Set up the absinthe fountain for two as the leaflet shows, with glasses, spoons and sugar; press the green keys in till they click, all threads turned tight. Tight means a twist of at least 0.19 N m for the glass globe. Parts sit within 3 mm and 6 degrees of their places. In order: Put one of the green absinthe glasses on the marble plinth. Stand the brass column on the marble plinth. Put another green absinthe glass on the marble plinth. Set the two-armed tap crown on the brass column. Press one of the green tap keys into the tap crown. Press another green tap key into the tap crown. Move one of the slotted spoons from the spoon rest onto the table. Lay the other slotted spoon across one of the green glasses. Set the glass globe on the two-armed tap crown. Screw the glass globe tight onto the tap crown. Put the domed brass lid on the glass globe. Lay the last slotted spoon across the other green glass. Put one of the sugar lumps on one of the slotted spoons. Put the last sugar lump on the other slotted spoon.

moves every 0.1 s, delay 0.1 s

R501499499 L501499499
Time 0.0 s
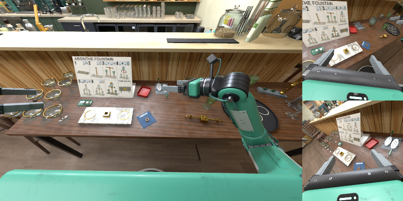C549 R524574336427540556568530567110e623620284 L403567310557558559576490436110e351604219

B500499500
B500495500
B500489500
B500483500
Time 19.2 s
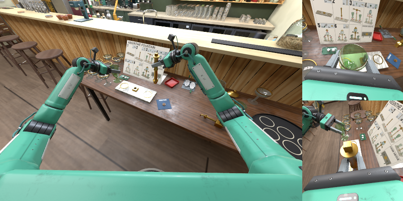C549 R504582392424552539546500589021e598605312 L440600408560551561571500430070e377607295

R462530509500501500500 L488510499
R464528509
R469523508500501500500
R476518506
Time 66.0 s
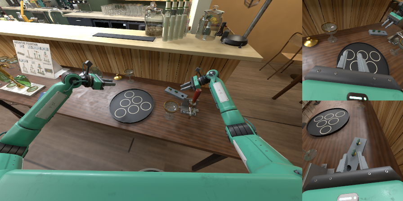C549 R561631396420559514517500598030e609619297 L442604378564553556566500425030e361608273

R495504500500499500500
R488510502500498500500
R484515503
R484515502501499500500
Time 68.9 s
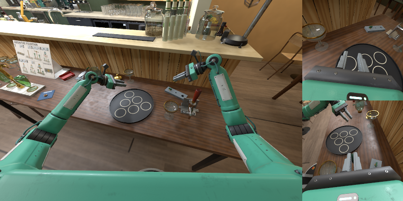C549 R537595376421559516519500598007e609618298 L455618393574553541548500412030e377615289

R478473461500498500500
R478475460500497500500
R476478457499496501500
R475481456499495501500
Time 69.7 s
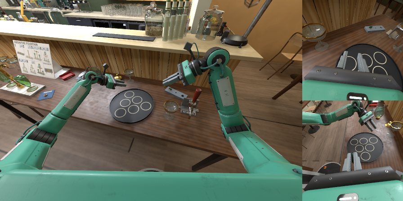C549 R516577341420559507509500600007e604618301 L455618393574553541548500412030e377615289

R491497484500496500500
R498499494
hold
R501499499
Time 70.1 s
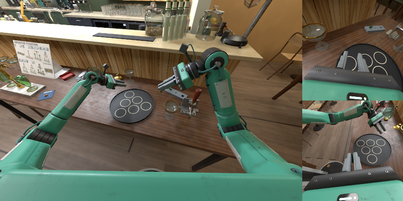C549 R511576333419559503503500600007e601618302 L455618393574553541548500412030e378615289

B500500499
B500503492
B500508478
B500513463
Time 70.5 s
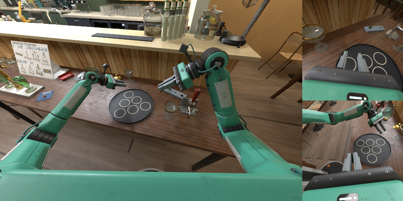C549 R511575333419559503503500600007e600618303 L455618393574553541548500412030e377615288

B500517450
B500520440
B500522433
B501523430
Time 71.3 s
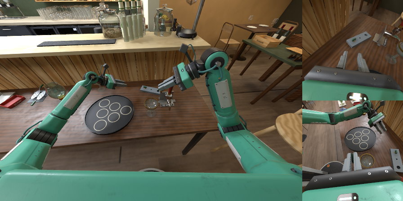C549 R511576333419559503503500600007e600618304 L455618393574553541548500412030e377615286

B500510471
B500504487
hold
hold
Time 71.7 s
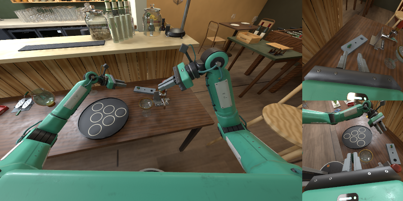C549 R511575333419559503503500600007e601618302 L455618393574553541548500412030e378615289

hold
hold
L508507507500504500500
L517516516500507500500
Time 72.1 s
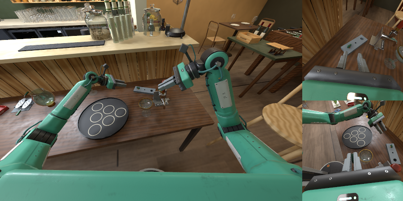C549 R511575333419559503503500600007e601618302 L455618394574553541548501412030e378615289

L524522522500510500500
L526524524500512500500
L523522522500511500500
L519518518500508500500
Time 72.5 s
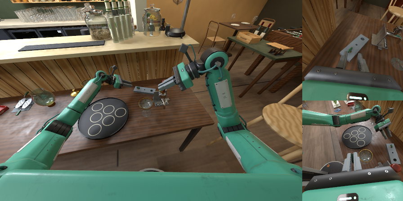C549 R511576333419559503503500600007e601618302 L465628404580553528533500406030e390616299

L510509509500504500500
hold
hold
L500498499
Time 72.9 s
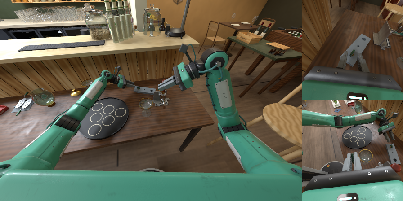C549 R511575333419559503503500600007e601618302 L469632407582553523527500404030e398615305

L501500500
L506504501500499501500
L511508501
L515511502
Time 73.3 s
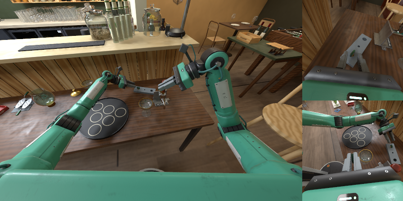C549 R511575333419559503503500600007e601618302 L471633408581553524528500404030e399615306

L516512503501499500500
L514511503
L510509502
L506504500
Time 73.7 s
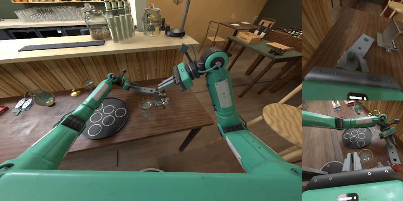C549 R511575333419559503503500600007e601618302 L477639409581553525529500404030e403617307

L502500499
hold
L500499499500500500470
L500499499
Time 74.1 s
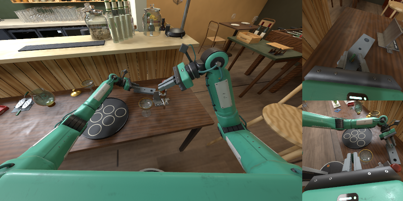C549 R511575333419559503503500600007e601618302 L478640410581553525529501404030e405617307

hold
hold
hold
hold
L500491499
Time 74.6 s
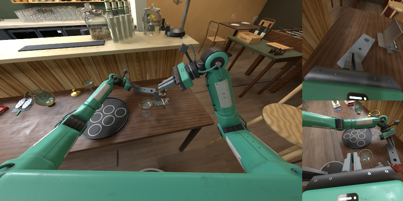C549 R511575333419559503503500600007e601618302 L478640410581553525529500404007e405617307

L500482498
L499475494
L498470489500502500500
L496466479500503500500
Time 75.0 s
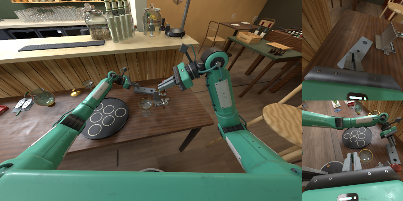C549 R511575333419559503503500600007e601618302 L478634409581553525529500404007e402616307

L495465470500504500500
L493466464500505500500e480500488
L493466462500506499500e480499488
L493466461500506499500e479496488
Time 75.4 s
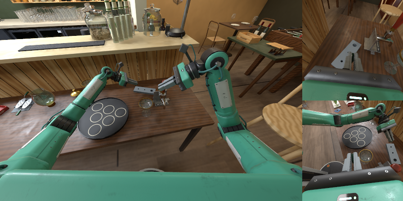C549 R511575333419559503503500600007e601618302 L475619397582554521524501403007e393614303

L492467462500506499500
L492466461500506500500
L492465461499506500500
L492465461499506499500
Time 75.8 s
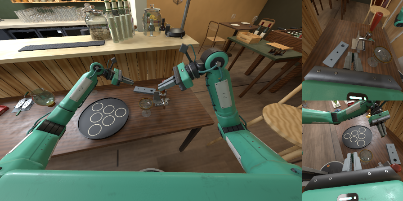C549 R511576333419559503503500600007e601618302 L472605380583553514516501401007e383611298

L492465460500506499500
L492465460500507500500
L493465460500507500500
L494465461500506499500
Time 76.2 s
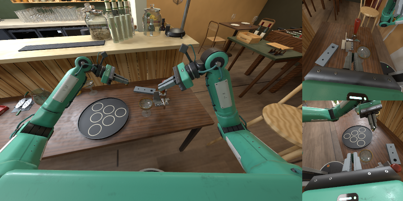C549 R511576333419559503503500600007e601618302 L468591364584554507508501400007e375607293

L494466462500506499500
L495471467500505500500
L497478475500504500500
L499487485
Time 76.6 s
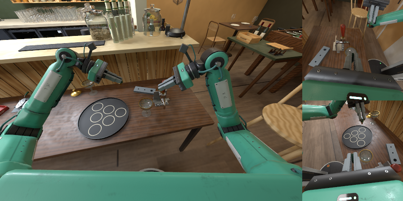C549 R511576333419559503503500600007e601618302 L465578348584553500500501400007e369602290

hold
hold
hold
L501499499
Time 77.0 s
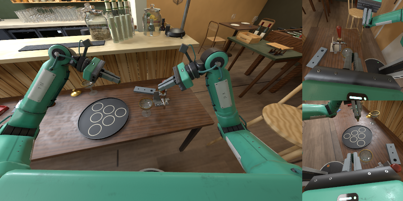C549 R511576333419559503503500600007e601618302 L465575344585553498498501400007e368601290

hold
B500501500
B499504500
B498508501
B498512501
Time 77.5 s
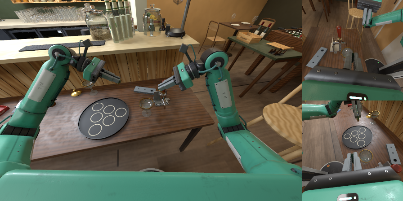C549 R511576333419559503503500600007e601618302 L465575344585553498498501400007e368601290

B497517502
B496521502
B495524503
B494528503
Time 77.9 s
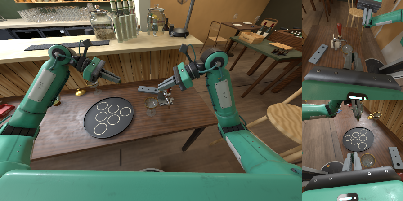C549 R511576333419559503503500600007e602618302 L465575344585553498498501400007e369601290

B493533504
B492537504
B492541504
B491544505
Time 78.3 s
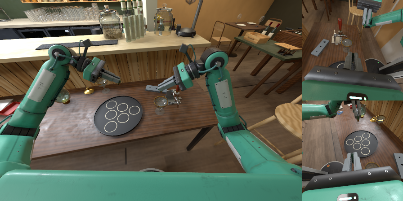C549 R511576333419559503503500600007e603618302 L465575344585553498498501400007e370601290

B490547506
B490550506
B490553505
B488557506
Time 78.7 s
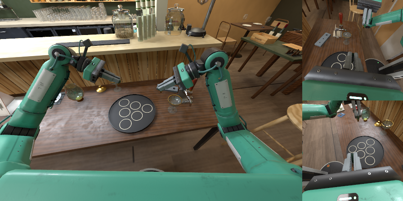C549 R511575333419559503503500600007e604618302 L465574344585553498498501400007e371601291

B488558507
B487561507
B487563507
B486566507
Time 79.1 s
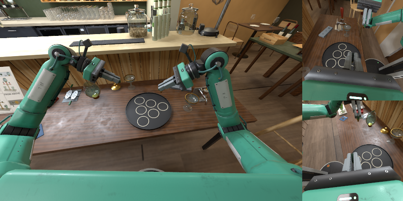C549 R511576333419559503503500600007e605618302 L465575344585553498498501400007e371601291

B486567508
B486570508
B486571508
B485571508
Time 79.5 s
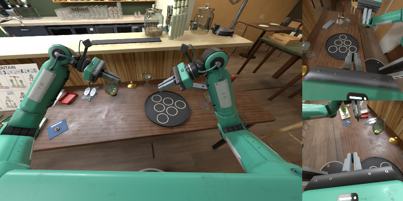C549 R511575333419559503503500600007e605618303 L465575344585553498498501400007e372601291

B484573508
B485572508
B485574508
B485573508
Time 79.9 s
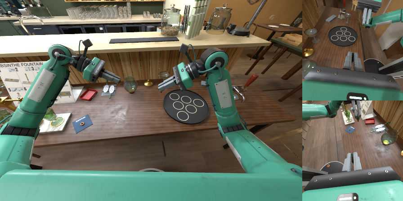C549 R511575333419559503503500600007e605618303 L465574344585553498498501400007e372601291

B485572508
B485572508
B485572508
B485572508
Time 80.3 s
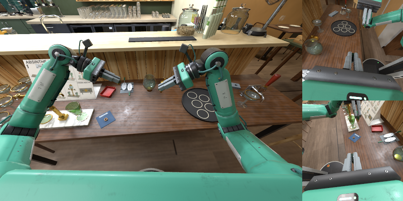C549 R511576333419559503503500600007e605618302 L465575344585553498498501400007e372601291

B485570508
B485570508
B486567508
B487566508
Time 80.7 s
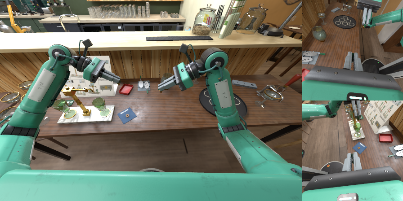C549 R511576333419559503503500600007e605618303 L465575344585553498498501400007e372601291

B487564507
B487562507
B488559506
B488557506
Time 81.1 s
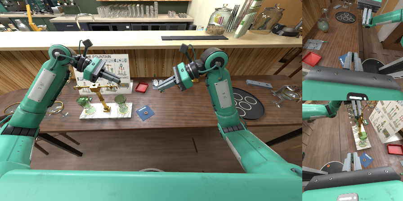C549 R512576333419559503503500600007e605618302 L465575344585553498498501400007e372601291

B489555506
B490551506
B490548506
B491544505
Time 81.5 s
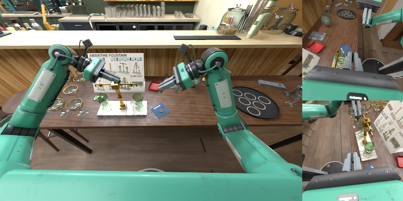C549 R512576333419559503503500600007e604618302 L465575344585553498498501400007e371601291

B492541504
B492537504
B493533504
B494529503
